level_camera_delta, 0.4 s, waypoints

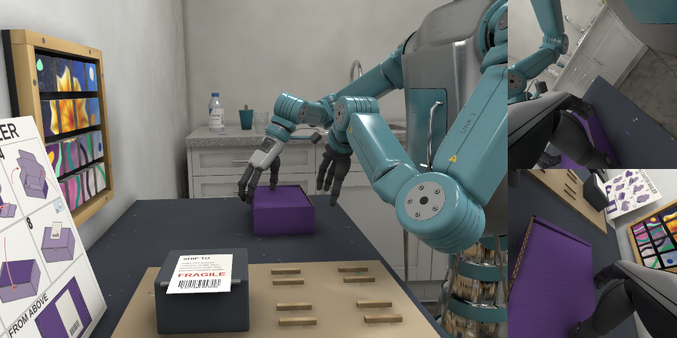R 11 252 1031, -12 96 26, -66 12 -74, 82, tips 15 -1 125, 21 95 125, 4 96 125. L 164 233 932, -22 97 9, 2 9 -100, 83, tips 15 2 125, 21 -96 125, 4 -97 125. Base. Camera 322, 0 18 98, 100 2 0

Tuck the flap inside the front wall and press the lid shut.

R497465496506514493501t501499500i501500500m500500500 L499500500500500501499t501500499i500500500m500500500 B500499500
